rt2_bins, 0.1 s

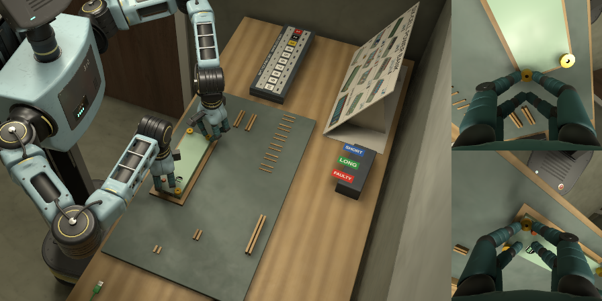R 363 -102 65, 0 0 -100, -45 89 0, 15, tips 19 -16 132, 19 15 131, -19 15 131, -19 -15 131. L 447 102 62, 0 1 -100, -85 52 0, 13, tips 19 14 131, 19 -14 131, -19 -7 128, -19 5 128. Base. Camera 716 -782 1199, -15 58 -80, 97 25 0

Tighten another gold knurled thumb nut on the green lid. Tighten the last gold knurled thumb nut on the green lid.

0 128 127 128 128 128 120 254 128 128 128 128 128 128 128 128 128 128 128 128 128 128 128 128 128 119 255 128 128 128 128 128 128 128 128 128 128 128 128 128 128 128
